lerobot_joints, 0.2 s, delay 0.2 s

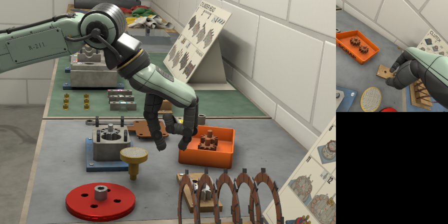R joints -5 13 95 9 -69 -12, 666 104 95, 5 3 -100, 95 30 5, 10, tips 19 35 149, 21 77 150, 8 52 90, -14 48 79. Torso joints 771. Camera 911 -761 452, -27 91 -31, 95 30 5
{"j1.pos": -5.3, "j2.pos": 13.0, "j3.pos": 95.0, "j4.pos": 8.7, "j5.pos": -68.8, "j6.pos": -12.0, "grip.pos": 9, "thumb_x.pos": 19.4, "thumb_y.pos": 35.4, "thumb_z.pos": 149.0, "index_x.pos": 20.7, "index_y.pos": 76.9, "index_z.pos": 150.4, "middle_x.pos": 8.1, "middle_y.pos": 52.4, "middle_z.pos": 89.8, "ring_x.pos": -13.5, "ring_y.pos": 48.4, "ring_z.pos": 79.4, "t1.pos": 771.0}

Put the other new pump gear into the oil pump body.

{"j1.pos": -1.3, "j2.pos": 21.3, "j3.pos": 80.5, "j4.pos": 8.9, "j5.pos": -61.7, "j6.pos": -13.3, "grip.pos": 9, "thumb_x.pos": 19.3, "thumb_y.pos": 35.1, "thumb_z.pos": 148.4, "index_x.pos": 20.6, "index_y.pos": 76.7, "index_z.pos": 150.3, "middle_x.pos": 8.1, "middle_y.pos": 52.5, "middle_z.pos": 89.9, "ring_x.pos": -13.5, "ring_y.pos": 48.3, "ring_z.pos": 79.5, "t1.pos": 771.0}
